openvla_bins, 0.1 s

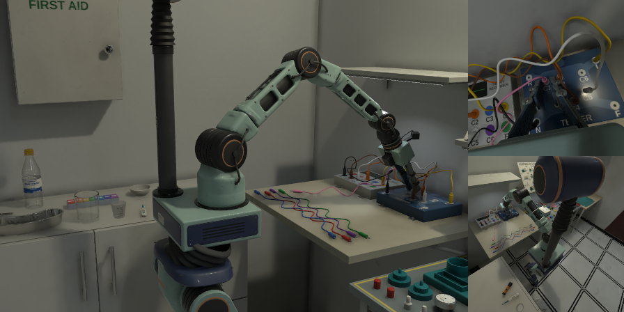R 616 102 1694, 50 77 40, 42 20 -89, 21. Base. Camera 555, 0 -97 -23

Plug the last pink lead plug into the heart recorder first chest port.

126 124 126 128 128 128 38 128 128 128
